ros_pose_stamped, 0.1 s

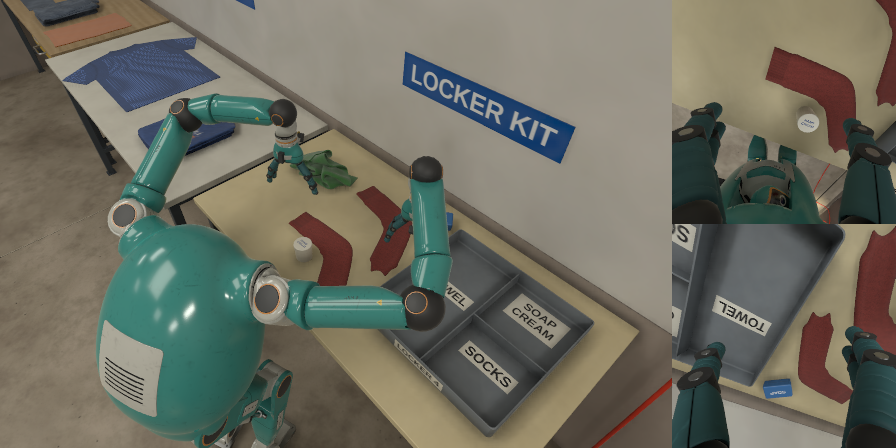R 393 -449 998, 3 1 -100, -16 99 0, 126, tips 0 -75 146, 12 74 147, -12 74 147. L 437 -46 1013, 0 0 -100, 0 -100 0, 126, tips 0 75 145, 12 -74 147, -12 -74 147. Base. Camera -372 -645 1856, 61 34 -72, 46 -89 -3
right_pose: {position: {x: 0.3928, y: -0.4488, z: 0.9981}, orientation: {x: -0.079, y: 0.997, z: 0.003, w: 0.016}}
right_gripper: {position: 0.1261}
right_thumb: {thumb_x: 0.0000, thumb_y: -0.0749, thumb_z: 0.1456}
right_index: {index_x: 0.0115, index_y: 0.0736, index_z: 0.1467}
right_middle: {middle_x: -0.0115, middle_y: 0.0736, middle_z: 0.1467}
left_pose: {position: {x: 0.4372, y: -0.0460, z: 1.0134}, orientation: {x: 1.000, y: 0.000, z: 0.000, w: 0.001}}
left_gripper: {position: 0.1261}
left_thumb: {thumb_x: 0.0000, thumb_y: 0.0751, thumb_z: 0.1454}
left_index: {index_x: 0.0115, index_y: -0.0740, index_z: 0.1466}
left_middle: {middle_x: -0.0115, middle_y: -0.0740, middle_z: 0.1466}
base: {forward: 0.0000, left: 0.0000, turn_left: 0.000}

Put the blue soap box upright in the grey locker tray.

right_pose: {position: {x: 0.3954, y: -0.4537, z: 0.9931}, orientation: {x: -0.101, y: 0.995, z: 0.007, w: 0.018}}
left_pose: {position: {x: 0.4370, y: -0.0461, z: 1.0134}, orientation: {x: 1.000, y: 0.000, z: 0.000, w: 0.000}}
